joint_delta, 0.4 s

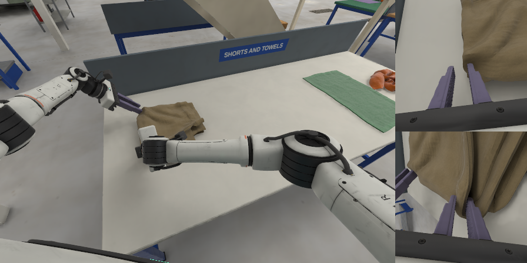R joints 70 -12 -100 77 -148 56 165, 475 252 866, 52 45 -72, -64 -36 -68, 20. L joints 69 39 -71 29 -65 63 -82, 676 377 866, 40 -47 -78, -83 -55 -9, 26. Torso joints 394. Base. Head 9 49. Camera 147 12 1361, 65 10 -75, 15 -99 0

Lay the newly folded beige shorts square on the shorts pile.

R507516503522510492483500 L529480501436498536472504 B500500500
